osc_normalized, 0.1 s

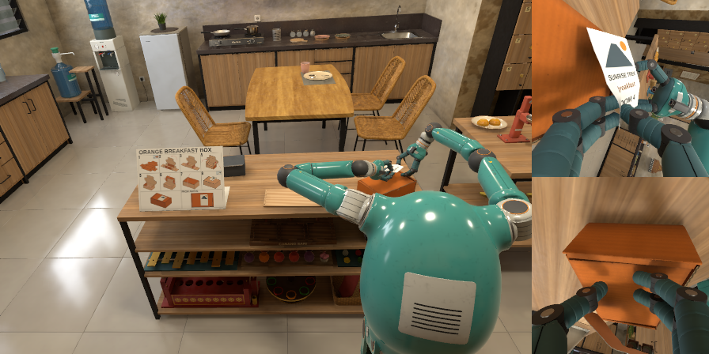R 631 35 904, -18 47 -86, -73 -65 -21, 28, tips 0 -23 146, 12 22 147, -12 22 147. L 542 94 952, 69 -59 -41, 39 -18 90, 0, tips 0 6 145, 12 -6 146, -12 -6 146. Base. Camera -889 245 1813, 80 25 -54, 26 -96 -6

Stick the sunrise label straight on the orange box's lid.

[0.000, 0.000, 0.000, 0.000, 0.000, 0.000, 0.46, 0.000, 0.000, 0.000, 0.000, 0.000, 0.000, 0.000, 0.000, 0.000, 0.000, 0.000, 0.000, 0.000, 0.000, 0.000, 1.00, 0.000, 0.000, 0.000, 0.000, 0.000, 0.000, 0.000, 0.000, 0.000, 0.000, 0.000, 0.000]
